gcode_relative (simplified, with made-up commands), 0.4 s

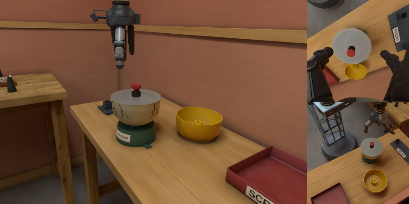R 678 54 306, 0 0 -100, 66 75 0, 122, tips 0 -75 176, 30 122 160, 0 70 178, -30 122 160. Camera 225 -577 420, 66 67 -34, 72 -69 3

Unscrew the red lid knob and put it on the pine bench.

G91 G1 X6.5 Y-29.2 Z5.4 A-0.2 B0.4 C-35.7 S94.8
M100 (thumb) 0.0 8.8 -0.1
M100 (middle) 0.0 -13.4 -0.5
